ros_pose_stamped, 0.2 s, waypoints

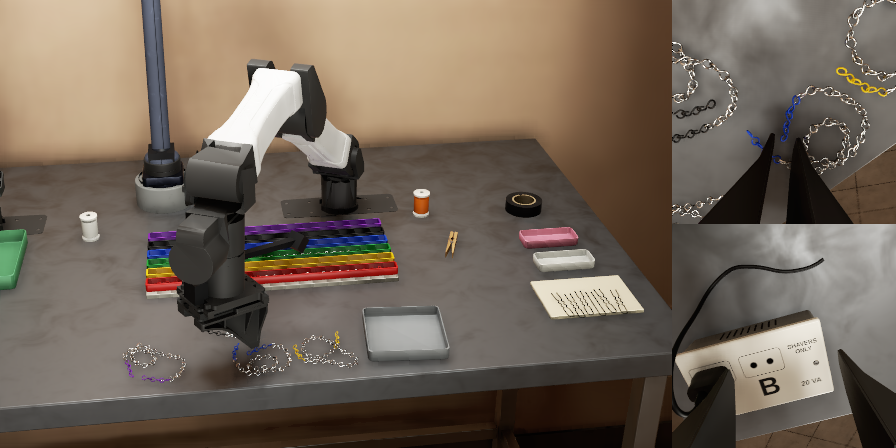R 399 -297 965, -6 6 -100, 5 100 6, 75. L 485 121 876, 3 -4 -100, 87 49 1, 15. Camera 1634 78 1650, -88 12 -47, 14 99 0
right_pose: {position: {x: 0.3993, y: -0.2973, z: 0.9647}, orientation: {x: -0.026, y: -0.999, z: -0.031, w: 0.032}}
right_gripper: {position: 0.0750}
left_pose: {position: {x: 0.4852, y: 0.1208, z: 0.8761}, orientation: {x: 0.506, y: 0.862, z: -0.010, w: 0.026}}
left_gripper: {position: 0.0149}

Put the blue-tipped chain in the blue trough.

right_pose: {position: {x: 0.3993, y: -0.2972, z: 0.9647}, orientation: {x: -0.026, y: -0.999, z: -0.031, w: 0.032}}
left_pose: {position: {x: 0.4855, y: 0.1195, z: 0.8666}, orientation: {x: 0.496, y: 0.868, z: -0.011, w: 0.028}}
